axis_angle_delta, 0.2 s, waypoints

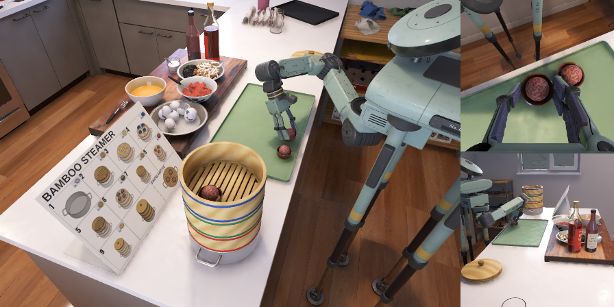R 451 124 56, -53 2 -85, 5 100 -1, 57. Base. Camera 11 974 809, 48 -55 -68, -75 -66 0

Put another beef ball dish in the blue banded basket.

position: -0.1 0.6 0.4; gripper: 5.0
